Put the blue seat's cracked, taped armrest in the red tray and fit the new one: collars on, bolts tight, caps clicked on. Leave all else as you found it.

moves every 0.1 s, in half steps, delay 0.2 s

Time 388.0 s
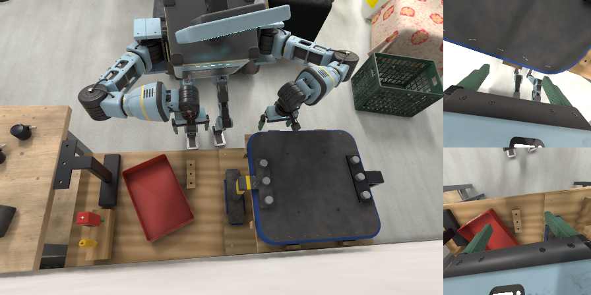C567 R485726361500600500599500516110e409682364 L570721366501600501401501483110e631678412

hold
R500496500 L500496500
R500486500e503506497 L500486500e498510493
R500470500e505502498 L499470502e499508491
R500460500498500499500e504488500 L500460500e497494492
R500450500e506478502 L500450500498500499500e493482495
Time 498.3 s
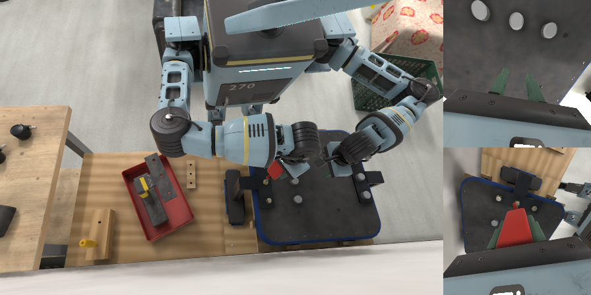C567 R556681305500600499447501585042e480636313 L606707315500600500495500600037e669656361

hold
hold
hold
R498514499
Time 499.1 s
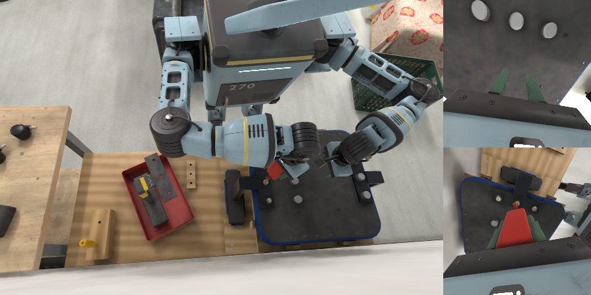C567 R556682305500600500446500584042e480636313 L606707315500600500495500600037e669656361

hold
hold
hold
hold
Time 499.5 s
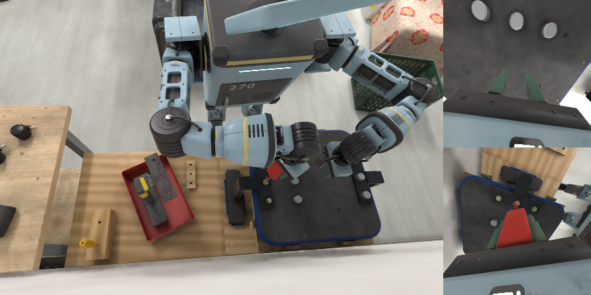C567 R556682305500600500445500584042e480636313 L606707315500600500495500600037e669656361

R501492498
R501474492
R501468464
R503466431e519482505
R505470405e526482506
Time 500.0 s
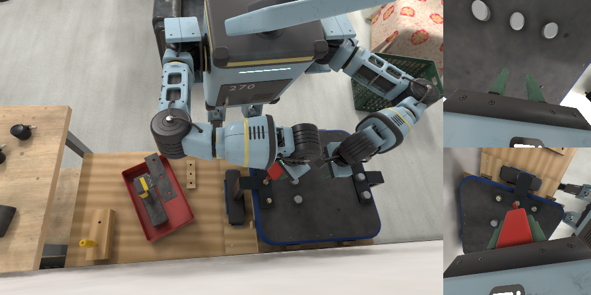C567 R556682304500600502445498584042e480637313 L607707315500600500495500600037e669656360

R507496417e532500502
R505502448
R503498482
hold
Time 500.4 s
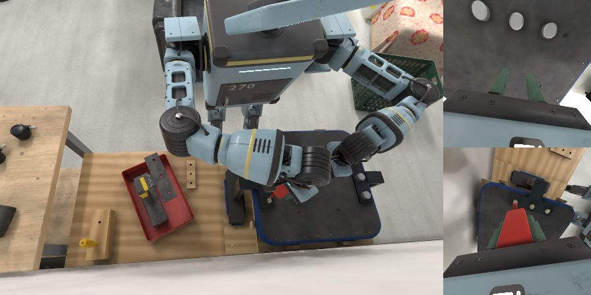C567 R557677287500600500447499585042e485635314 L606707315500600500495500600037e669656361

hold
hold
hold
R499506504
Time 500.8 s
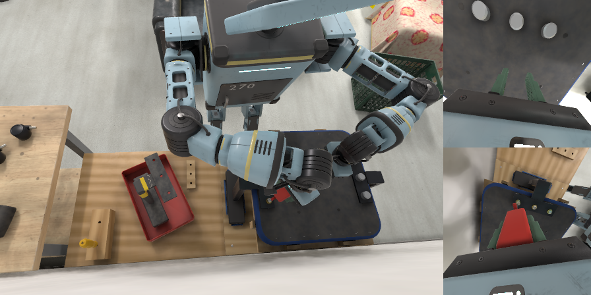C567 R557677287500600500447500585042e486635314 L606707315500600500495500600037e669655361

R498514510
R499522508
R499524502
R500516500
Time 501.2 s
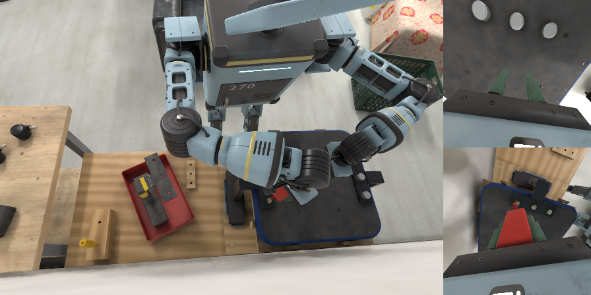C567 R557680288500600500447500585042e486636314 L606707315500600500495500600037e669656361

R501516498
R501516498
hold
hold
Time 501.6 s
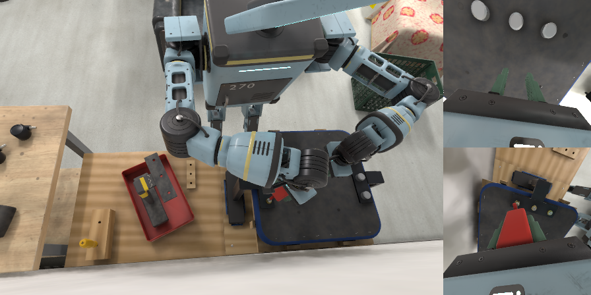C567 R557681288500600500447500585042e485637314 L606707315500600500495500600037e669656361

R500516500
R500518500
hold
hold
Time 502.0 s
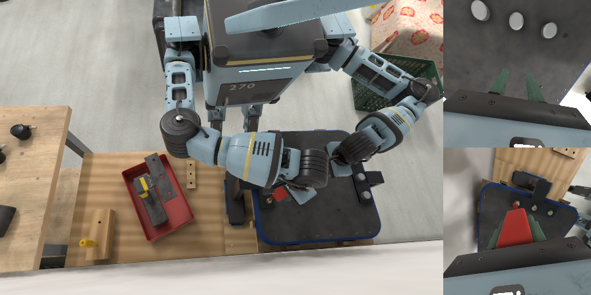C567 R557681288500600499447500585042e485637313 L606708315500600500495500600037e669656361

R501518498
hold
hold
R500518500
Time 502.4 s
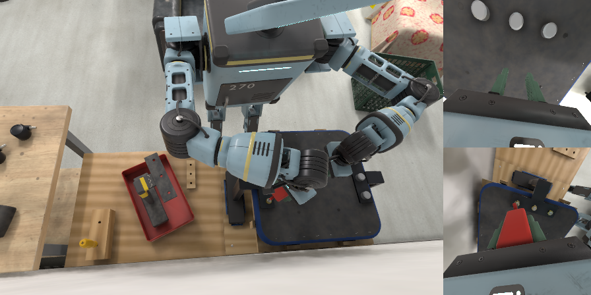C567 R557681288500600499447500585042e485637313 L606707315500600500495500600037e669656361

hold
hold
hold
R501516498
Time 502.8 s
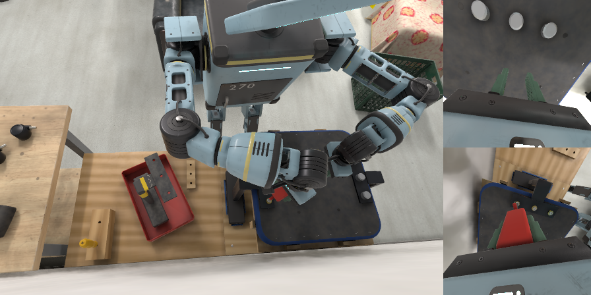C567 R557682288500600500447500585041e485637313 L606707315500600500495500600037e669656361

hold
hold
hold
hold
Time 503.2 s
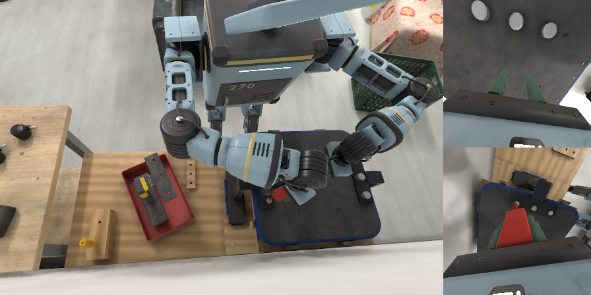C567 R557682288500600500447500585042e485637313 L606707315500600500495500600037e669656361

hold
hold
hold
hold
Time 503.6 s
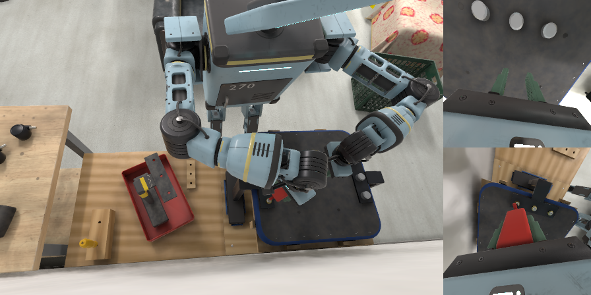C567 R557682288500600500447500585042e485638313 L606707315500600500495500600037e669656361

hold
hold
hold
hold
